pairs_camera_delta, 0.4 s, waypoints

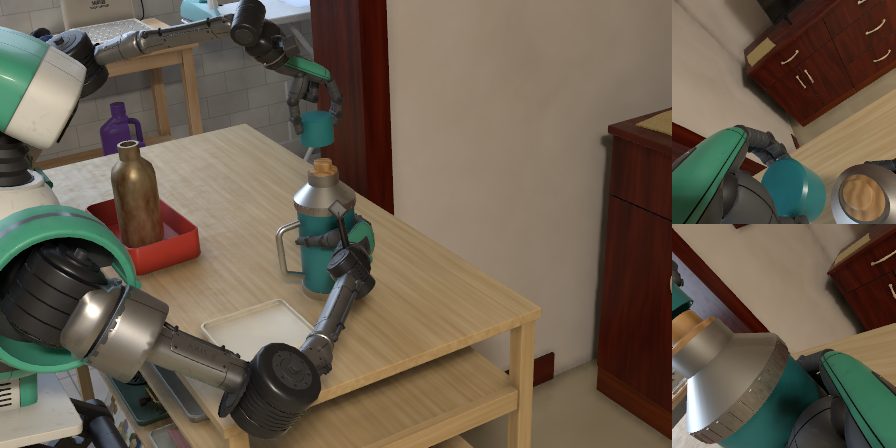R -15 13 1667, -60 -11 79, 78 -32 54, 96, tips 16 -10 123, 21 106 124, 4 101 127, -12 101 122, -28 99 105. L -37 -180 1642, 6 90 43, -83 28 -48, 53, tips 15 -14 124, 24 -81 125, 6 -81 125, -10 -43 56, -22 -42 51. Base. Camera 834, -6 -90 -42

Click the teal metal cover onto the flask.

R: position x=+0 y=+0 z=+0 rotation rx=-0.1 ry=+0.1 rz=-0.1 grip=-12 thumb thumb_x=-2 thumb_y=+29 thumb_z=+2 index index_x=-1 index_y=-26 index_z=+5 middle middle_x=+0 middle_y=-13 middle_z=+1 ring ring_x=+0 ring_y=-7 ring_z=+1 little little_x=+0 little_y=+1 little_z=+0 | L: position x=+9 y=+33 z=-49 rotation rx=-0.2 ry=+0.0 rz=+0.2 grip=-15 thumb thumb_x=+3 thumb_y=-39 thumb_z=-11 index index_x=-2 index_y=+20 index_z=-4 middle middle_x=+0 middle_y=+21 middle_z=-6 ring ring_x=+0 ring_y=+0 ring_z=+0 little little_x=+0 little_y=+0 little_z=+0 | base forward=+0 left=+0 turn_left=+0.0
